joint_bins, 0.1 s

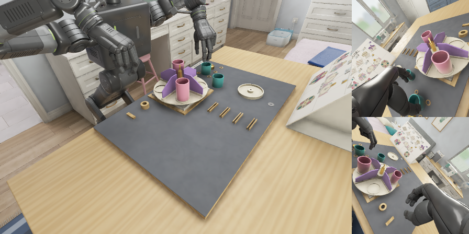R joints 136 75 -100 132 -83 73 -144, 368 -202 1077, 0 0 -100, 91 41 0, 15, tips 15 32 124, 24 62 125, 7 62 126, -10 41 66, -21 39 59. L joints 135 56 -114 135 81 -59 53, 391 175 997, 1 1 -100, -88 48 0, 67, tips 15 -6 124, 24 -88 126, 6 -88 126, -10 -40 66, -21 -39 59. Torso joints 233. Base. Camera 839 -500 1341, -51 55 -66, 76 65 -5

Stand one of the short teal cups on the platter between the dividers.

128 128 128 128 128 128 128 42 128 128 128 128 128 128 128 128 128 128 128 128 128 128 128 123 135 127 123 139 134 98 177 128 128 128 128 128 128 128 128 128 128 128 128 128 128 129 128 128 128 128
